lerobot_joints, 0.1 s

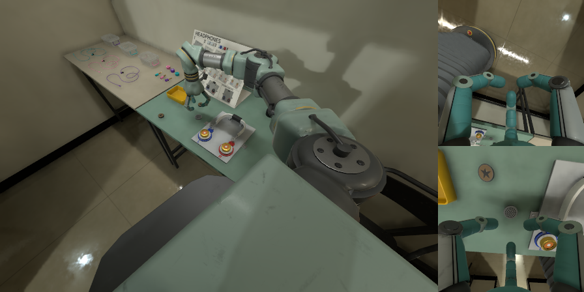R joints 81 42 -84 67 -130 105 6, 597 -349 84, 0 0 -100, -97 24 0, 47, tips 0 -32 136, 27 16 133, -27 16 133. L joints 74 80 -60 135 -127 128 74, 314 370 200, 0 0 -100, 42 91 0, 22, tips 0 19 133, 17 -10 132, -17 -9 133. Torso joints 360. Base. Head -41 55. Camera 79 -47 583, 42 -37 -82, -66 -75 0
{"right_j1.pos": 80.7, "right_j2.pos": 42.0, "right_j3.pos": -84.0, "right_j4.pos": 67.3, "right_j5.pos": -129.8, "right_j6.pos": 105.2, "right_j7.pos": 5.6, "right_grip.pos": 33, "right_thumb_x.pos": 0.0, "right_thumb_y.pos": -32.1, "right_thumb_z.pos": 136.0, "right_index_x.pos": 27.1, "right_index_y.pos": 15.7, "right_index_z.pos": 133.0, "right_middle_x.pos": -27.1, "right_middle_y.pos": 15.6, "right_middle_z.pos": 132.9, "left_j1.pos": 74.2, "left_j2.pos": 80.4, "left_j3.pos": -60.0, "left_j4.pos": 134.6, "left_j5.pos": -127.2, "left_j6.pos": 127.6, "left_j7.pos": 73.8, "left_grip.pos": 16, "left_thumb_x.pos": 0.0, "left_thumb_y.pos": 19.1, "left_thumb_z.pos": 132.6, "left_index_x.pos": 16.7, "left_index_y.pos": -9.5, "left_index_z.pos": 132.4, "left_middle_x.pos": -16.7, "left_middle_y.pos": -9.3, "left_middle_z.pos": 132.9, "t1.pos": 360.3, "forward.pos": 0.0, "left.pos": 0.0, "turn_left.pos": 0.0, "pan.pos": -41.2, "tilt.pos": 55.4}

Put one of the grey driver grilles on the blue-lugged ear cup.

{"right_j1.pos": 80.7, "right_j2.pos": 42.1, "right_j3.pos": -84.0, "right_j4.pos": 67.3, "right_j5.pos": -129.8, "right_j6.pos": 105.2, "right_j7.pos": 5.6, "right_grip.pos": 34, "right_thumb_x.pos": 0.0, "right_thumb_y.pos": -33.1, "right_thumb_z.pos": 135.0, "right_index_x.pos": 26.3, "right_index_y.pos": 15.8, "right_index_z.pos": 132.8, "right_middle_x.pos": -26.3, "right_middle_y.pos": 15.7, "right_middle_z.pos": 132.8, "left_j1.pos": 74.2, "left_j2.pos": 80.4, "left_j3.pos": -60.0, "left_j4.pos": 134.6, "left_j5.pos": -127.2, "left_j6.pos": 127.6, "left_j7.pos": 73.8, "left_grip.pos": 16, "left_thumb_x.pos": 0.0, "left_thumb_y.pos": 18.1, "left_thumb_z.pos": 132.7, "left_index_x.pos": 16.8, "left_index_y.pos": -9.6, "left_index_z.pos": 132.4, "left_middle_x.pos": -16.4, "left_middle_y.pos": -9.1, "left_middle_z.pos": 132.8, "t1.pos": 360.3, "forward.pos": -0.1, "left.pos": 0.0, "turn_left.pos": 0.0, "pan.pos": -41.0, "tilt.pos": 55.4}
